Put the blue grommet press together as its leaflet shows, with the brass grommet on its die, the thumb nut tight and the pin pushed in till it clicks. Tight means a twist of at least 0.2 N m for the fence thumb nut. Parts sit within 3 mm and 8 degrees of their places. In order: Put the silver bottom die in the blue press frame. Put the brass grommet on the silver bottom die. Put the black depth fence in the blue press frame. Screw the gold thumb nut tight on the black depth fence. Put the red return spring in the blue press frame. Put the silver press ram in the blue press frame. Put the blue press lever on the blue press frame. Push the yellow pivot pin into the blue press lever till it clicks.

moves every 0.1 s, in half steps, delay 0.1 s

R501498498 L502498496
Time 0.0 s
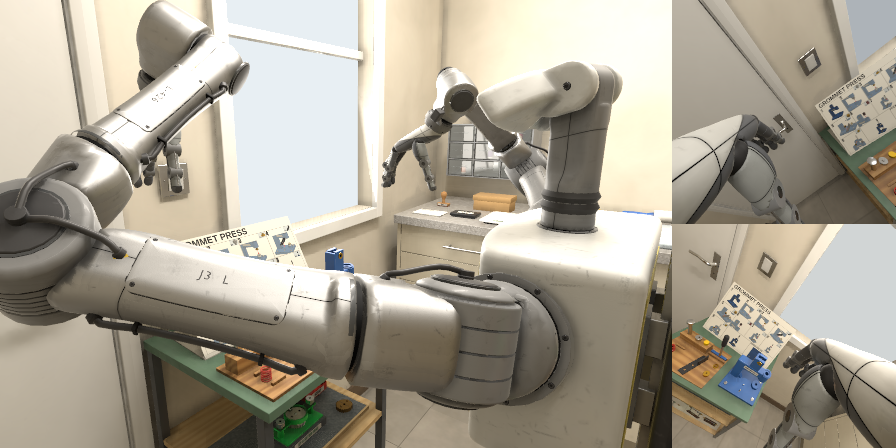C514 R544539503500600500423500563104t509490633i525612635m507613635r489613631e628535521 L428526422500600500578500437104t509510633i525388635m506387635r489387631e437529336

R501496498 L502496496
R502488496e497490501 L501488498e498490504
R502476496e497478501 L501476498e498478504
R502464496e497468501 L502464496e499468502
R502456496e495462502 L502456496e500462504
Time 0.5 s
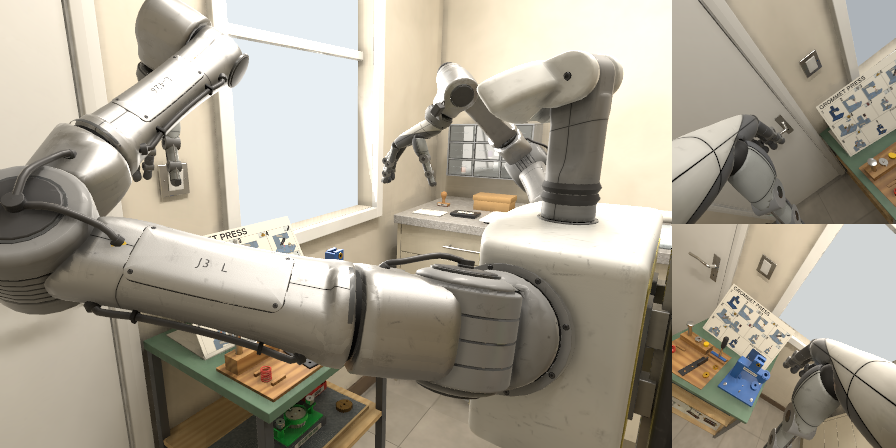C514 R544536503500600500423500563104t509490633i525612635m507613635r489613631e628533521 L428522422500600499578500437104t509510633i525388635m506387635r489387631e437526336

R501446498e493456501 L502446496e501454507
R501448498e492458503 L501448498e501456507
R501454498e495460502 L501456498e500460504
R501458498e496462503 L501458498e499460502
R502458496e497460501 L502458496e499460502
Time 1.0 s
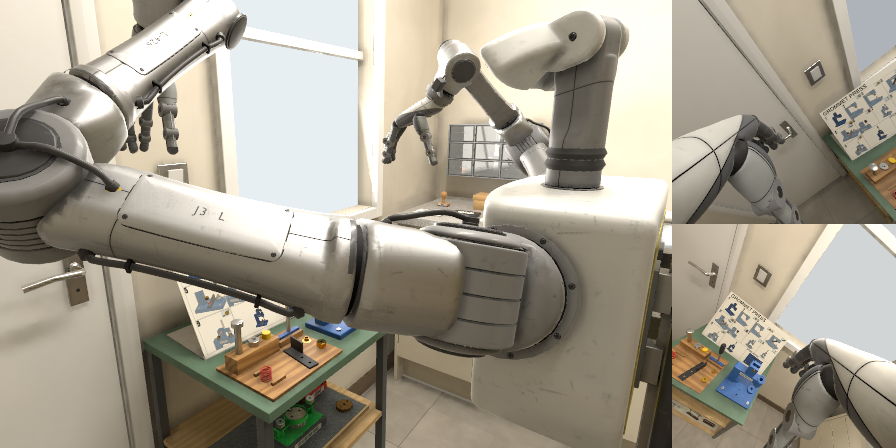C514 R544524503500600500423500563104t509490633i525612635m507613635r489613631e627521521 L427510422500600499578500437104t509510633i525388635m506387635r489387631e437515337

R502456496e497460501 L502454496e498460504
R502454496e495458502 L502454496e500460504
R501456498e496460503 L501458498e499460502
R501454498e495458502 L501456498e499458502
R501454498e497456501 L502452496e499456502
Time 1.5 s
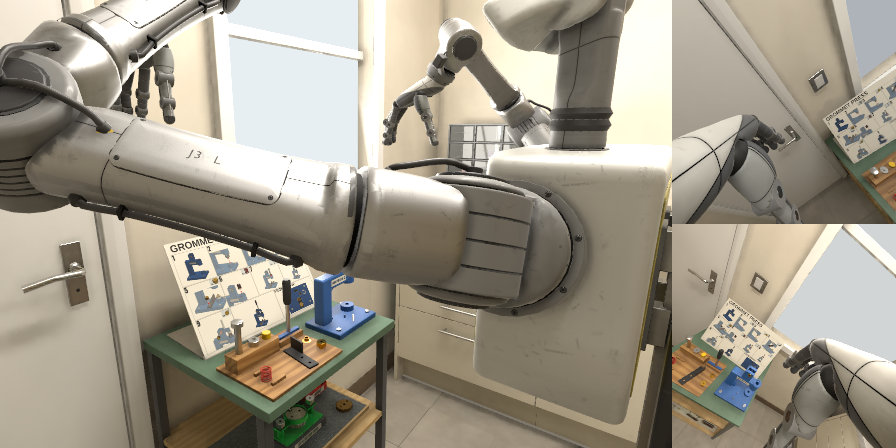C514 R544512503500600500423500563104t509490633i525612635m507613635r489613631e627510522 L427498422500600499578500437104t509510633i525388635m506387635r489387631e437503337

R502454496e497456501 L504454497e499458502
R502454496e497458501 L502454496e499458502
R502456496e497460501 L502456496e498460504
R501456498e497460501 L501456498e498458504
R501454498e497458501 L501456498e499458502
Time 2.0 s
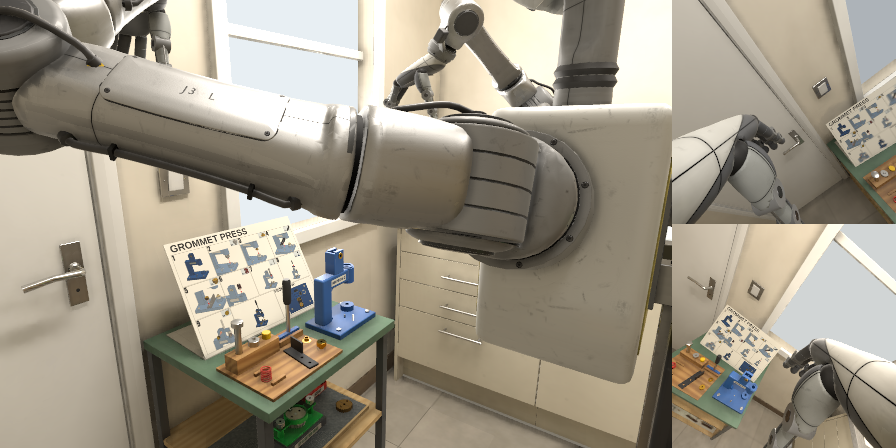C514 R544500503500600500423500563104t509490633i525612635m507613635r489613631e627498521 L428486422500600500578500437104t509510633i525388635m506387635r489387631e437491337

R502456496e495460502 L502456496e499460502
R502458496e497460501 L502458496e499462502
R502466496e500464500 L502466496e497466501
R502476496e502474501 L502476496e498476499
R501488498
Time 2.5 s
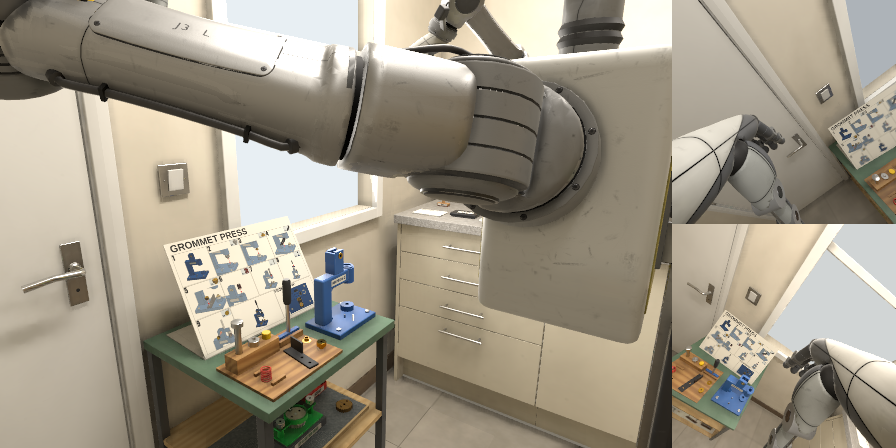C514 R544490503500600500423500563104t509490633i525612635m507613635r489613631e628487521 L428476422500600500578500437104t509510633i525388635m506387635r489387631e437480336

hold
R501498498
hold
hold
hold
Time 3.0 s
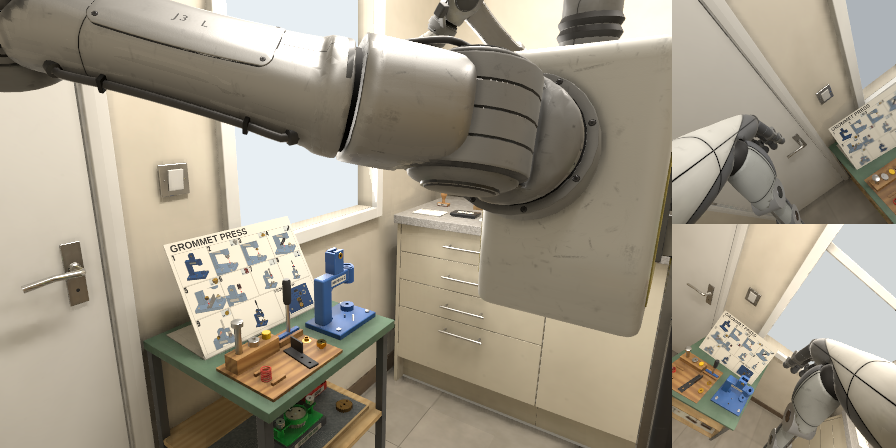C514 R544490503500600500423500563104t509490633i525612635m507613635r489613631e628485521 L427476422500600499578500437104t509510633i525388635m506387635r489387631e437479336

Ri499500500m500496500
Ri497500500m499475496r499483501
Ri494500500m499446477r499454491
Ri493500499m500445459r500435460
Rm501468455r501454444
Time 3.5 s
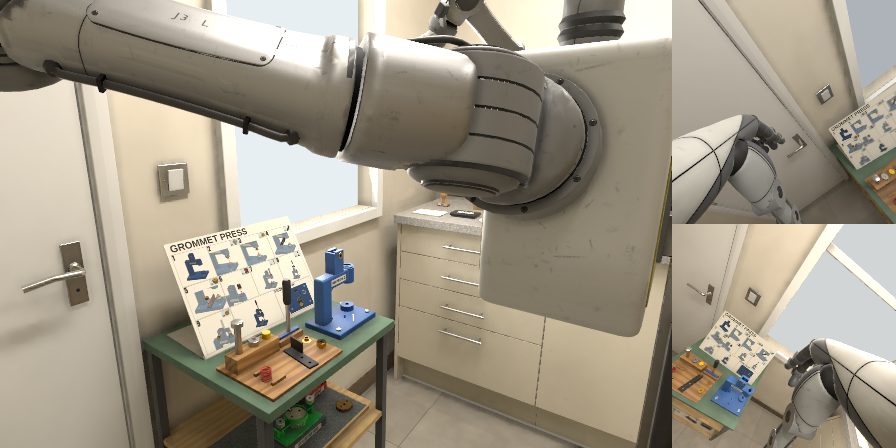C514 R544490503500600500423500563084t509490633i520612635m506567620r488576626e628485521 L428476422500600500578500437104t509510633i525388635m506387635r489387631e437479336

Rm501489474r502482455
Rm501497490
Rm500499494r500500494
hold
hold
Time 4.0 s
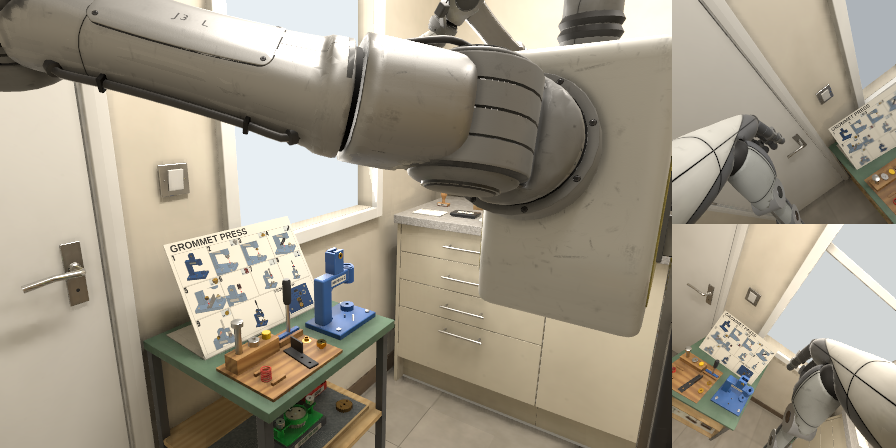C514 R544490503500600500423500563074t509490633i517612634m507547582r489543572e628485521 L428476422500600500578500437104t509510633i525388635m506387635r489387631e437479336

R498500495499500502500
R492504489496498503500
R485508484493496506500e496506503
R478510481489494508500e502504501
R473514474486494511500e502506501
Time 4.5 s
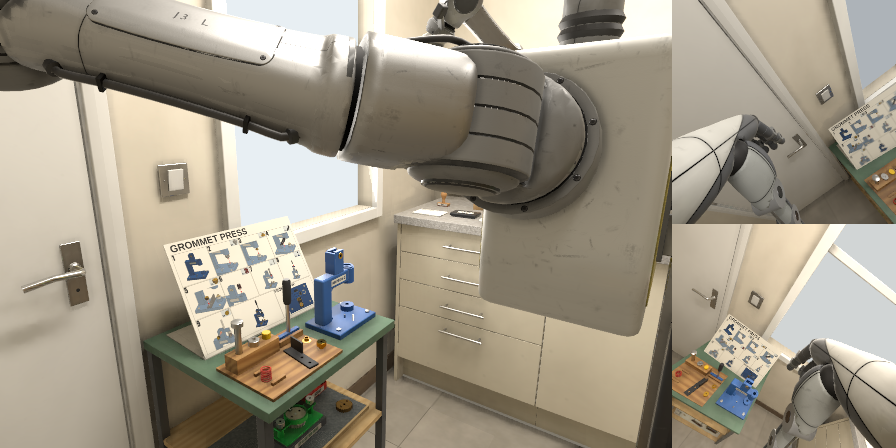C514 R541491501497600496421500562074t509490633i517612634m506547580r489543572e628486522 L428476422500600500578500437104t509510633i525388635m506387635r489387631e437479336

R467516467482492514500e501512503
R463518461479492517500e499514502
R460520454474492518500e499516502
R458520449467492518500e501516503
R456516444461492521500e504518502
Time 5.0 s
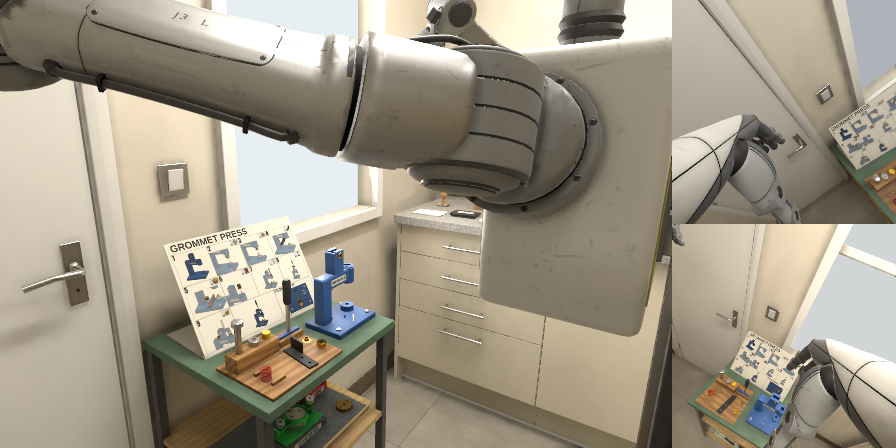C514 R531496491485596477417501556074t509490633i517612634m506547580r489543572e628488522 L428476422500600499578500437104t509510633i525388635m506387635r489387631e437479336

R456512439456494523500e504522502
R457508436451496523500e505524503
R459500437444500525500e506524501
R460492439438502524500e508526502
R461486446432506523500e511524501
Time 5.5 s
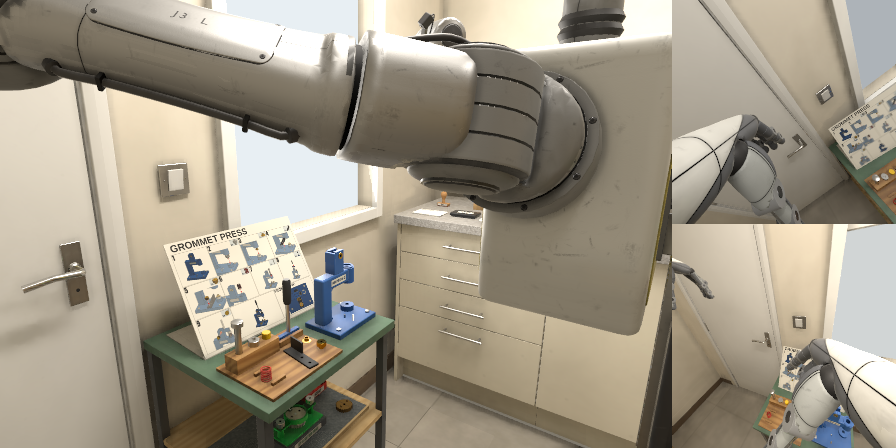C514 R518497474470573439415508552074t509490633i517612634m506547580r489543572e630492522 L428476422500600500578500437104t509510633i525388635m506387635r489387631e437479336

R463478456427510523500e511528501
R463470471421516522500e508534502
R462466487406520517500e504538502
R456464499378524506500e488558507
R446472516342522488500e462590511
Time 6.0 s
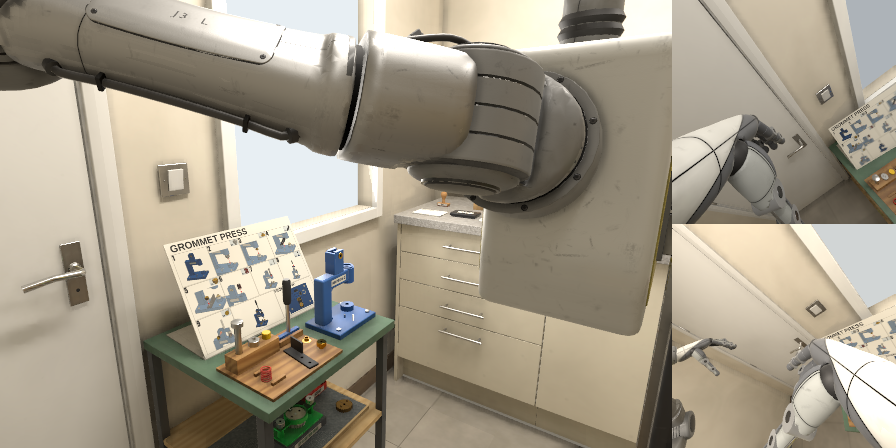C514 R507488465452508413418532548074t509490633i517612634m506547580r489543572e632499522 L428476422500600500578500437104t509510633i525388635m506387635r489387631e437479336

R438490528326514471500e440610509
R432508541326508462500
R430522549327504458500
R435542553334504457500
R437564550337504456500e442586486
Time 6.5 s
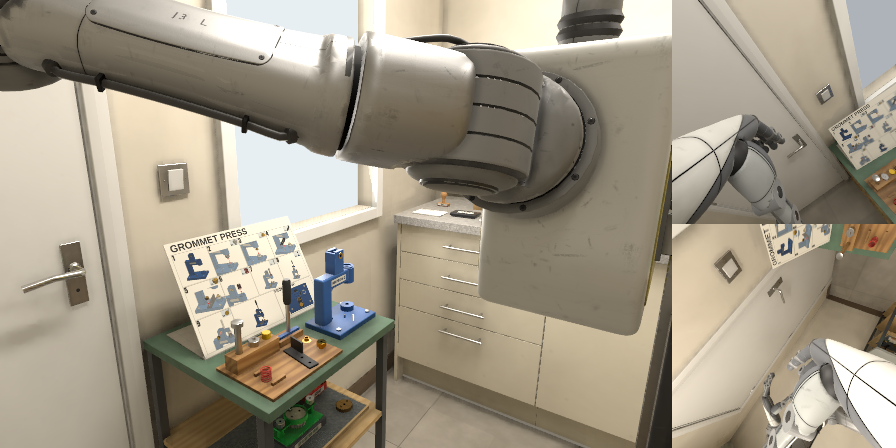C514 R489485478431430482440570461074t509490633i517612634m506547580r489543572e619523524 L427476423500600499578500437104t509510633i525388635m506387635r489387631e437479336

R439588540340504455500e442578482
R442608524342504454500e444574478
R449624505348506452500e446572474
R458630487355510451500e447564473
R470624475363514453500e451552472
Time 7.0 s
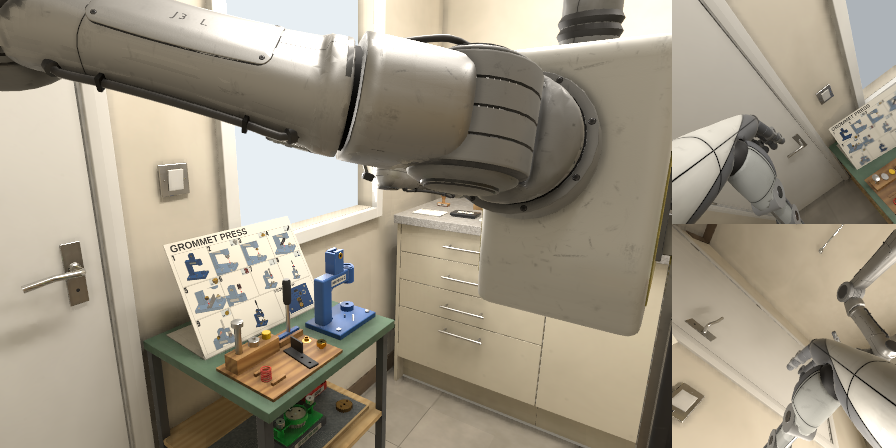C514 R473514489413497550451488414074t509490633i517612634m506547580r489543571e605543519 L427476422500600499578500437104t509510633i525388635m506387635r489387631e437479336

R484606473375522456500e457534480
R497586479388530461500e462518487
R505566489402538465500e465502495
R512550499413544468500e469490501
R517538501425546471500e471488502
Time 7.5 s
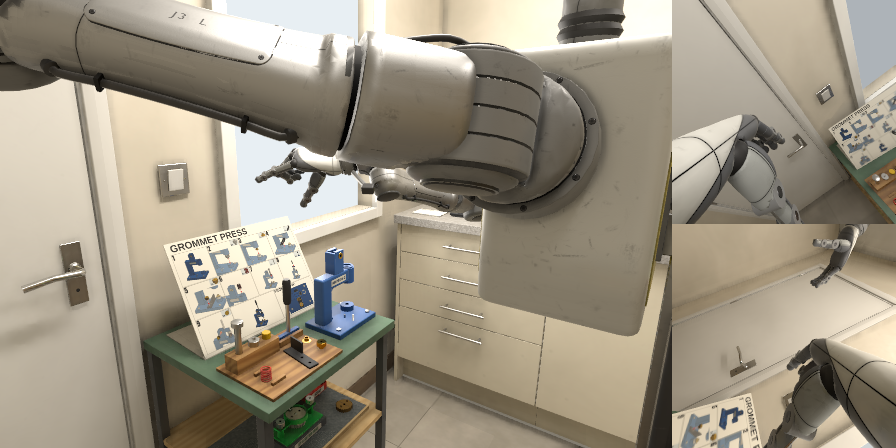C514 R471542484437572531422443473074t509490633i517612634m506547580r489543571e595552514 L427476422500600500578500437104t509510633i525388635m506387635r489387631e437479336

R521530503432548475500e472486502 L503498499
R524526505440550478500e474486503
R525524503447550482500e476486504
R525520503454550485500e477486502
R524516505460548486500e477486502
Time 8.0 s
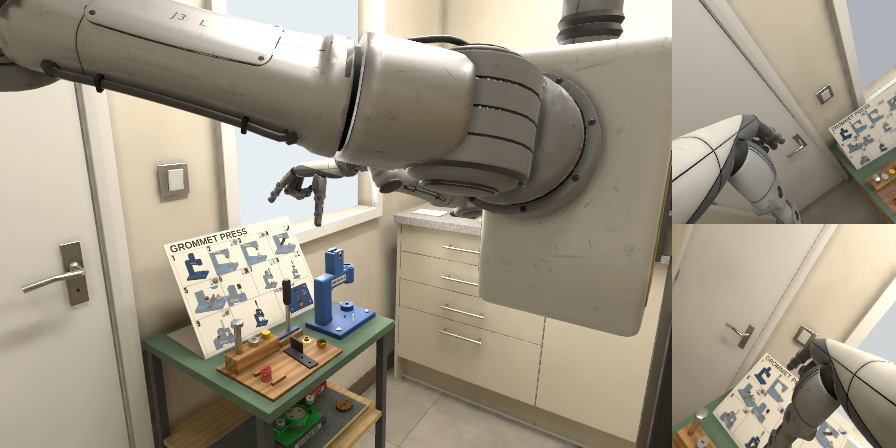C514 R477551484461592504416463539074t509490633i517612634m506547580r489543571e589549515 L427476422500600500578500437104t509510633i525388635m506387635r489387631e437479336

R524512505466546488500e478486501
R524510505472542489500e479488501
R524508505477538492500e482488500
R522506506481534493500e484490501
R520504505485530495500e485492499
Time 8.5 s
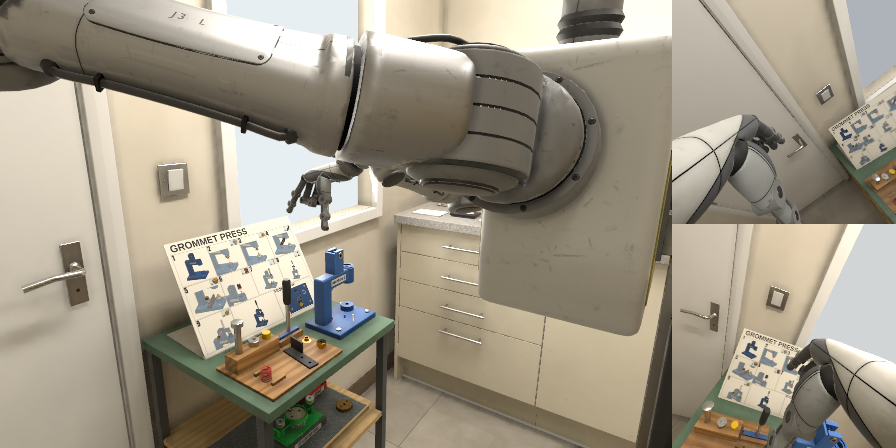C514 R483555485468594491437486576074t509490633i517612634m506547580r489543571e585547515 L427476422500600500578500437104t509510633i525388635m506387635r489387631e437479336

R516502503489526495500e487492500
R514500502491520496500e487492498
R510500502495514497500e491494500
R508500502496510498500e495494502
Re496498500
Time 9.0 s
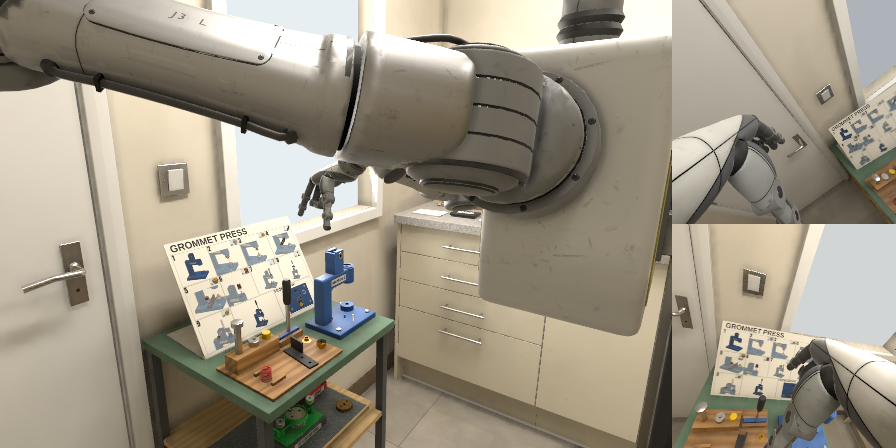C514 R486556486468594488452495588074t509490633i517612634m506547580r489543571e583545515 L427476422500600500578500437104t509510633i525388635m506387635r489387631e437479336

hold
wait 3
R503498499
R505496498
hold
hold
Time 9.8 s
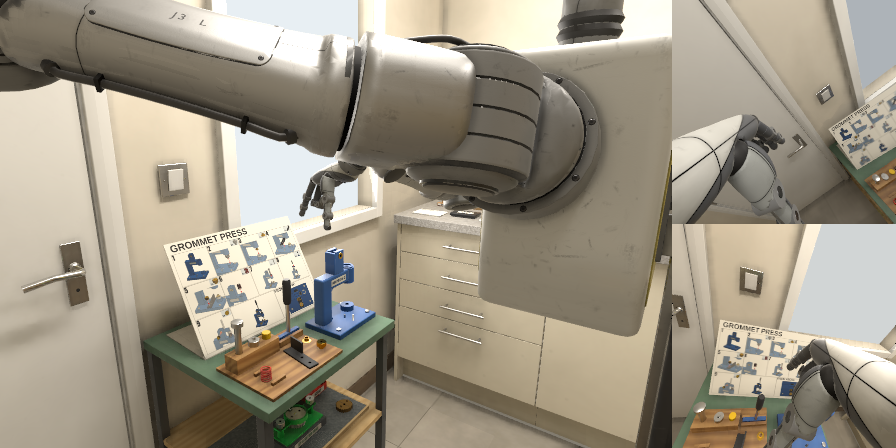C514 R487556486469594488453496588074t509490633i517612634m506547580r489543571e582545515 L427476422500600500578500437104t509510633i525388635m506387635r489387631e437479336

hold
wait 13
R489516495499504502500t501503501i500493502
R474534490498506504500t501507501i500490502
R460548486497508507500t502510501i500488501
R453556482496510509500t502510500i500489500
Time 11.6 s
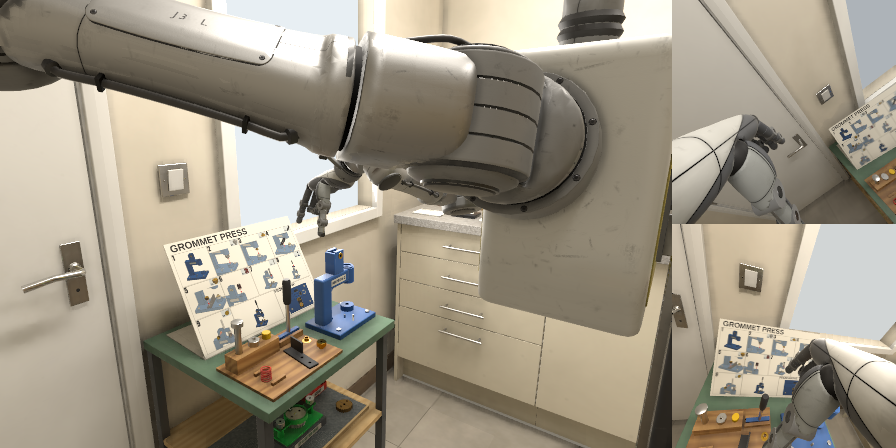C514 R483561485467594488456496590064t510495634i517604636m506547580r489543571e580547513 L427476422500600500578500437104t509510633i525388635m506387635r489387631e437479336

R451560481496510509500t502509500i500490497
R449560481496510509500t502509497i500490493e472536467
R451560481496510509500t502509494i499490490e472532467
R451560481496512509500t503510491i500491491e471532464
R451560481496512509500t502509491
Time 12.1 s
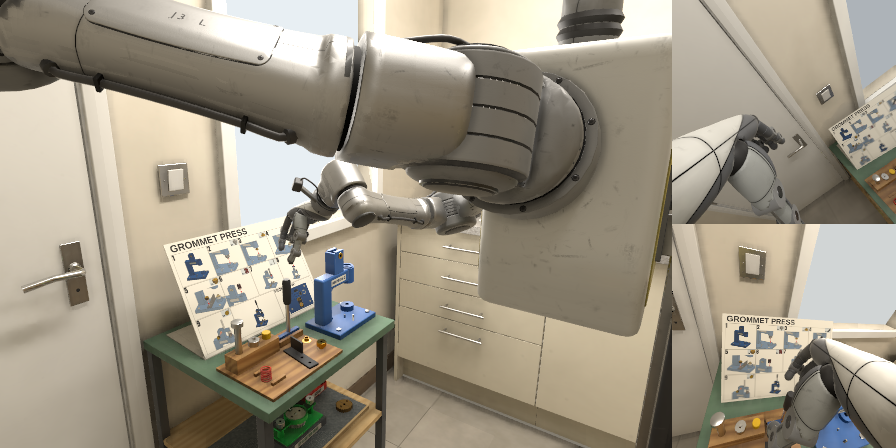C514 R469577480460591488465497594038t513512630i516585626m506547580r489543571e573558505 L427476422500600500578500437104t509510633i525388635m506387635r489387631e437479336

R451560481496510509500t502510494i500496498
R451560481496510509500t501505499i500499500
R451560481496510509500t499501503i501494499m500500499r500500499
R450560483495510511500t499495502i500499500m501500500r501500500e469524457
R457560484496512509500t500499498i500499500m500500501e471522458
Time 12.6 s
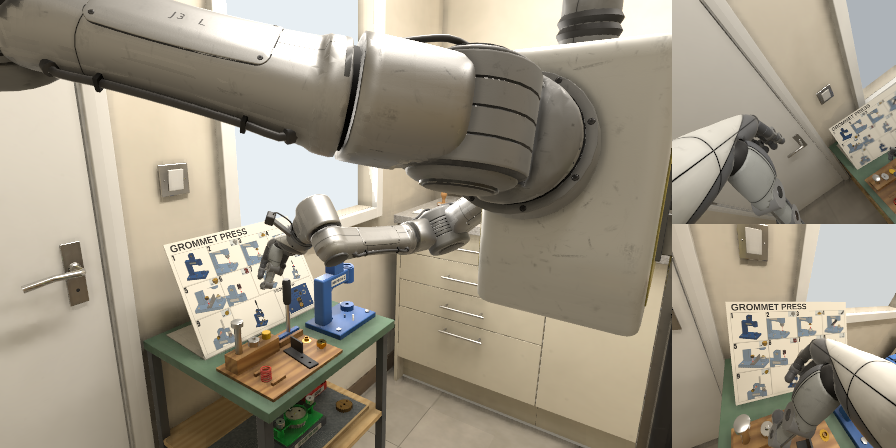C514 R455593475453587488474499597026t514520625i517577623m507547580r489543571e566566494 L427476422500600500578500437104t509510633i525388635m506387635r489387631e437479336

R479564488497516505500t501502497m500500501e484526459
R503568495500518504500t501504498e497532463
R513572500501518503500t501504499e506532468
R514572504500516500500t500506499i501494499m500500499r499500499e504528469
R500556504501514498500t500501500i500500501r499500500
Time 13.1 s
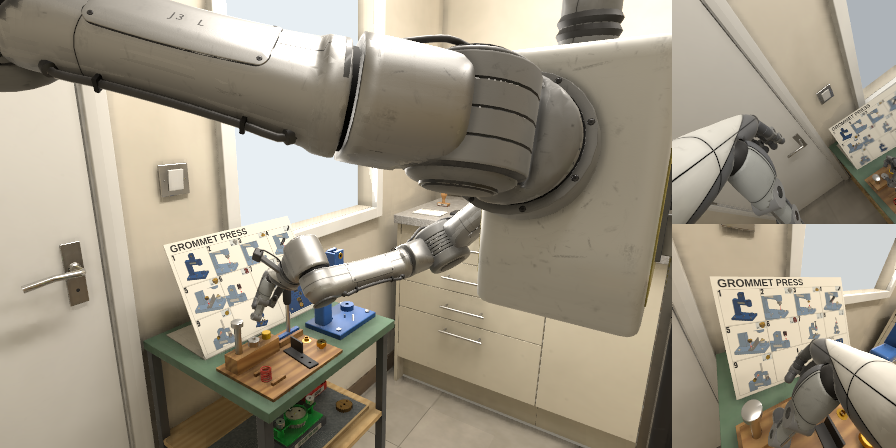C514 R451612474448585494488500599023t515523622i517577623m507547581r490543571e563574484 L427476422500600500578500437104t509510633i525388635m506387635r489387631e437479336

R488536503501514498500
R488516501
R497504501i500501500m500500501
hold
hold
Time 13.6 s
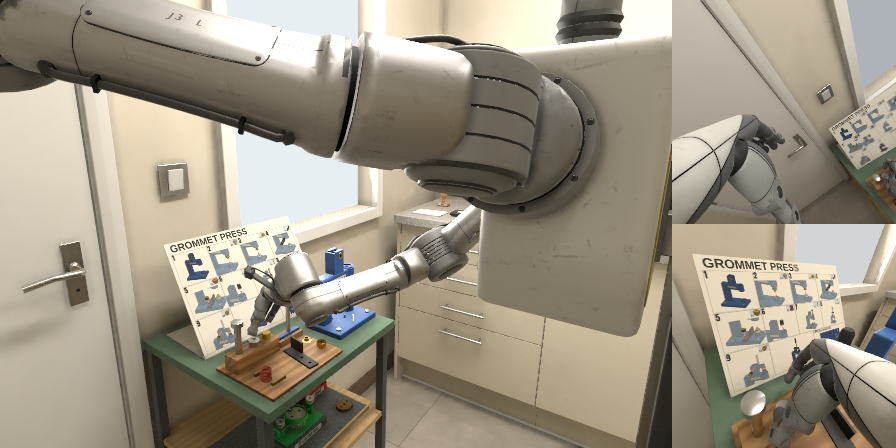C514 R449619475449586498496500600023t515524622i517578624m507547580r489543571e560576478 L427476422500600500578500437104t509510633i525388635m506387635r489387631e437479336

hold
R503498499
R503506499
R503518499
R503528499
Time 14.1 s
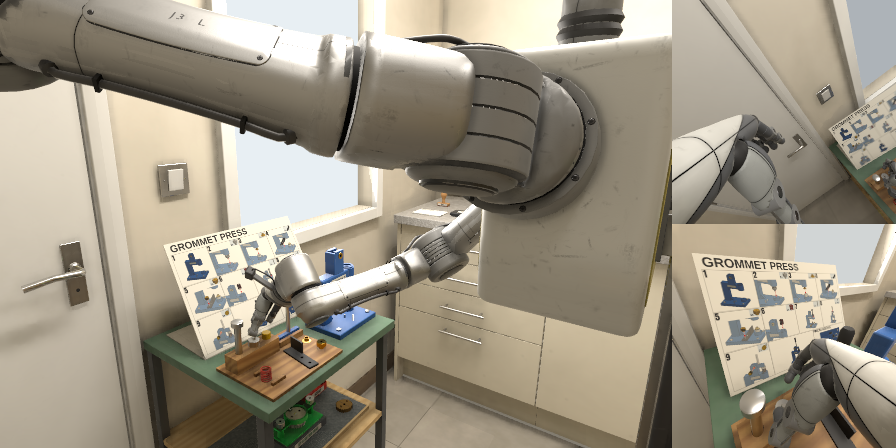C514 R449620475449586498496500600023t515524622i517578624m507547581r489543571e560577478 L427476422500600500578500437104t509510633i525388635m506387635r489387631e437479336

R504532500499500502500
R504530502e501504494
R504524502e497500496
R503518499
R503514499
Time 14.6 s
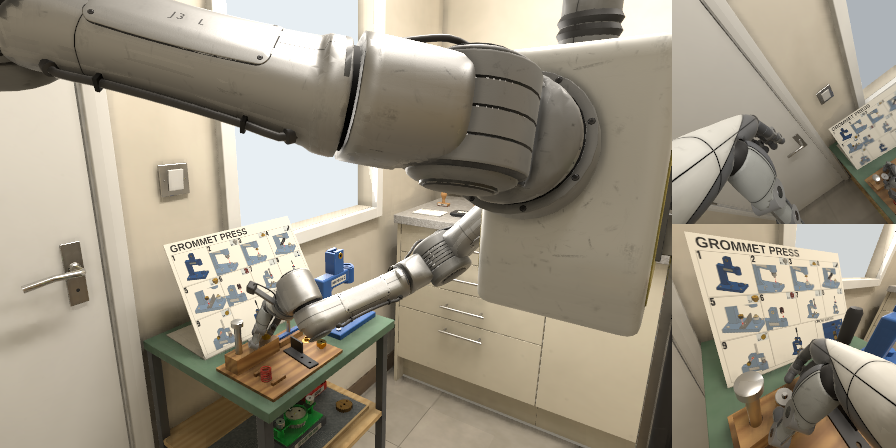C514 R449628475449586498496500600023t515524622i517578624m507547581r489543571e561578476 L427476422500600500578500437104t509510633i525388635m506387635r489387631e437479336

R503508499
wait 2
Rr501500500
R502500501
Rt500503500i500496500
Rt501507500i501493500
Rt502510500
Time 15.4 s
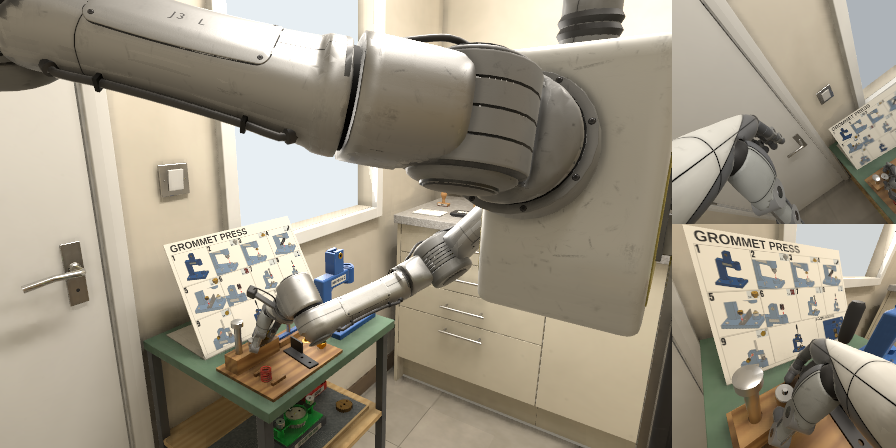C514 R450630475449586498496500600022t515524622i517577624m507547581r490543571e561579475 L427476422500600500578500437104t509510633i525388635m506387635r489387631e437479336

Rt501505500i501494500
Rt500500499i500499500
Rt500502499i500496498m500500499r499500499
Rt500506499i501493497m500500496r500500497
Rt500508498i501492497r500500497
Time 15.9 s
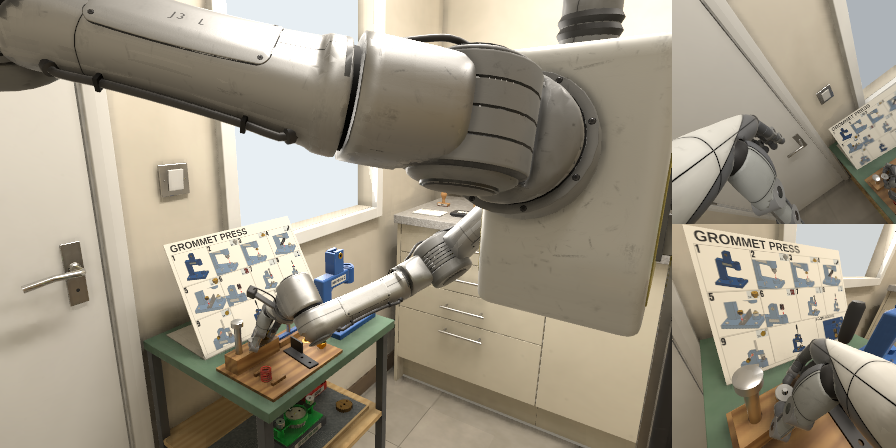C514 R450630475449586498496500600013t516530622i518571624m507547580r490543571e561579475 L427476422500600500578500437104t509510633i525388635m506387635r489387631e437479336

R503496499t500507498m500500496r500500497
R503492499t500508498i501492497m500500497r500500497
R503482499t500507499i501493498m500500497r500500497
R503472499t500504499i501496499m500500497r500500497
R502466501t500503499m500500497r500501497
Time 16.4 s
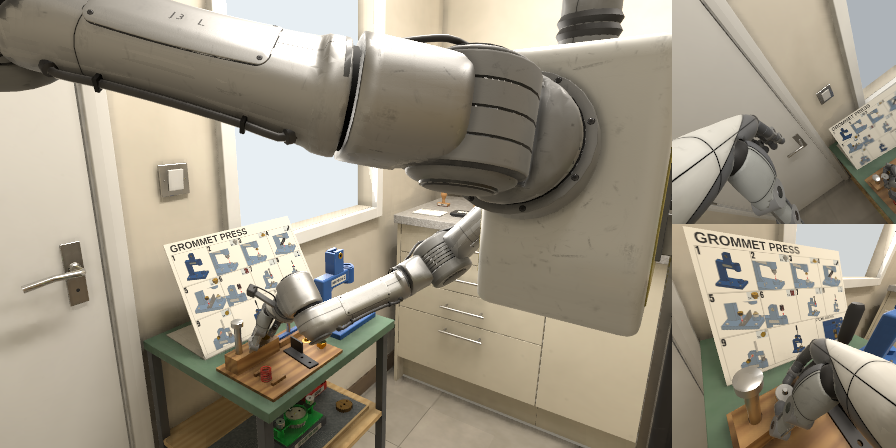C514 R450628475449586498496500600012t516531622i518570623m507547574r489543566e561579475 L427476422500600500578500437104t509510633i525388635m506387635r489387631e437479336

R504466502t500504499m500500497
R504474502t500505499r500502499
R502486501t500506499i500494498r500502499e495492506
Rt501507498m500501498r500501498e493492506
Rt500507498i501493497
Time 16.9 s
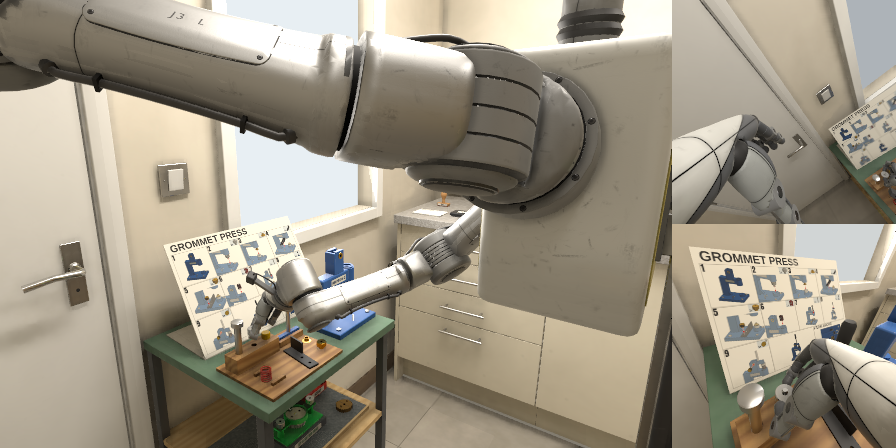C514 R450622475449586498496500600012t516531622i518570624m507547571r489546563e561577477 L427476422500600500578500437104t509510633i525388635m506387635r489387631e437479336

Rt500508498i501492497m500501498r500501499
R513494495500498500500t500508498
R532488489500496500500t500508498r499501499
R559486488500494500500t500508498
R585490494500492500500e572514534
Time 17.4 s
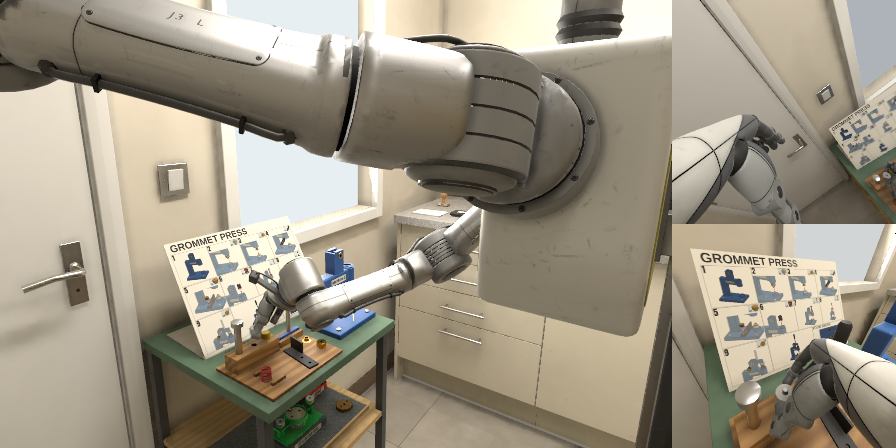C514 R452621473449586497494500600012t516531622i518570624m507549568r489547561e563578478 L427476422500600500578500437104t509510633i525388635m506387635r489387631e437479336

R604494505500490500500e590510544
R610496514500490500500e599504547
R610498525500490500500e604498547
R608498533500490500500e608488547
R605500541500490500500e608478547
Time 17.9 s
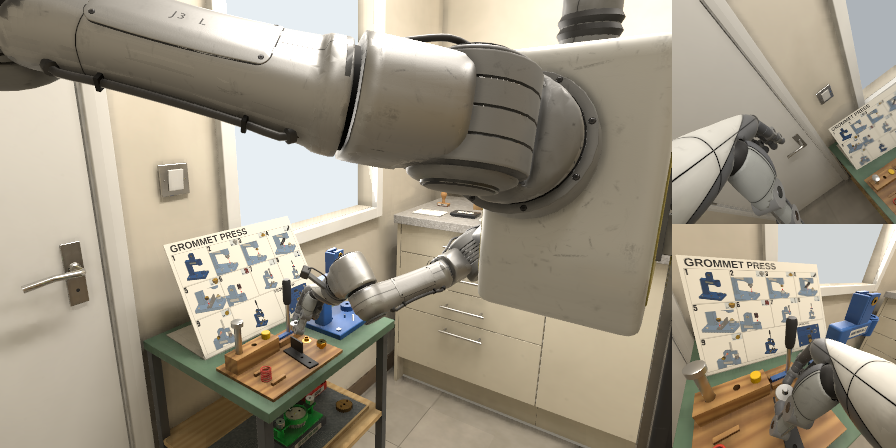C514 R478619475449586493486499599012t516531622i518570624m507549568r488547560e587580489 L427476422500600500578500437104t509510633i525388635m506387635r489387631e437479336

R600500550500492500500e609468545
R596500559500492500500e606458543
R591500565498490499500e604448542
R583502572499490497500t500508498e597440539
R576504578500490500500t500508498e588436535
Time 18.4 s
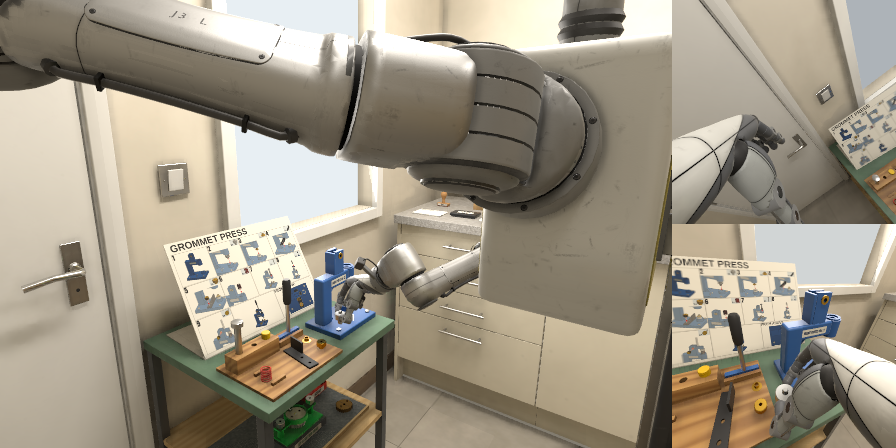C514 R503619489450586489478500598012t517531622i518570624m507549568r488547560e617571501 L427476422500600500578500437104t509510633i525388635m506387635r489387631e437479336

R567504587502492501500t500508498e577434530
R560508593500492500500t500508498e565434526
R547508597500492500500t500508498e547438522
R536512601500492500500t500508498e531450519
R523514606500492500500t500508498e512462517
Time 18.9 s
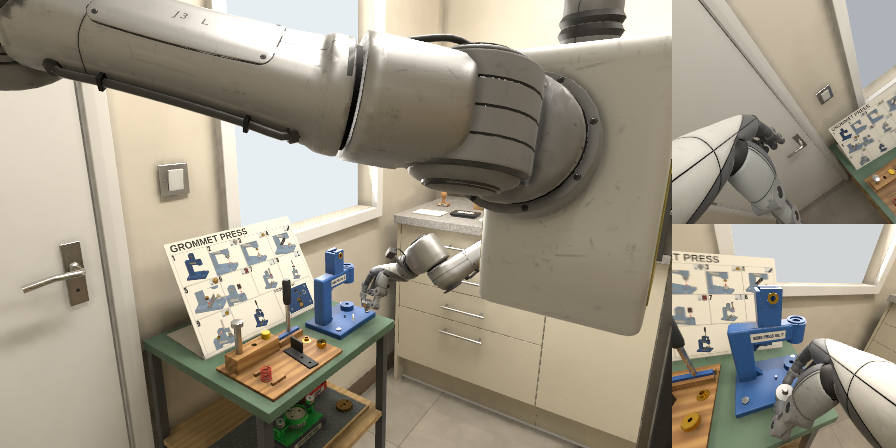C514 R520622512451586485470500595012t517531622i518570624m507549568r488547560e636554508 L428476422500600500578500437104t509510633i525388635m506387635r489387631e437479336

R507516607500492500500t500508498e492474516
R482516595502490501500t500508498e465490517
R454516578502492501500t500508498
R440514547503494499500t500508498
R444508511t500508498
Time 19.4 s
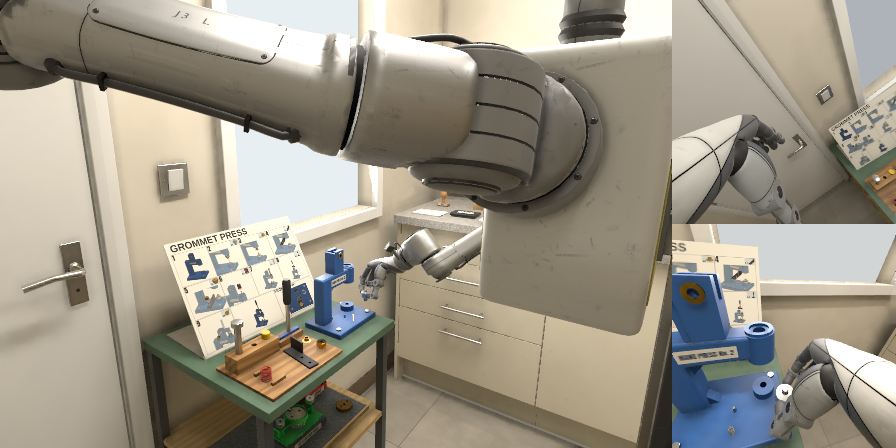C514 R519627538452586481462500592012t517531622i518570624m507549568r488547560e632548512 L428476423500600499578500437104t509510633i525388635m506387635r489387631e437479336

R453504487t500508498
R466502482t500508498
R478502485t500508498
Rt500508498
Rt500508498
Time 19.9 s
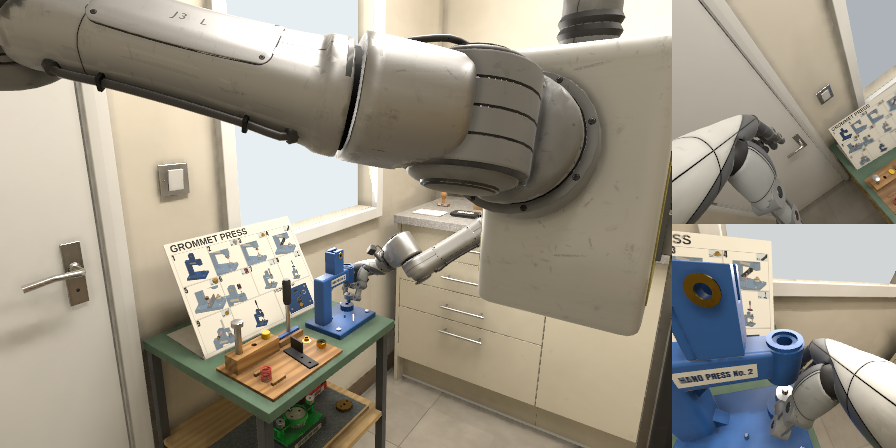C514 R507629538453586481461499592012t517531622i518570624m507549568r488547560e622552513 L428476422500600500578500437104t509510633i525388635m506387635r489387631e437479336

Rt500508498
Rt500508498
R499498497t500508498
R497500496497500501500t500508498
R496502498t500508498
R498504499t500508498
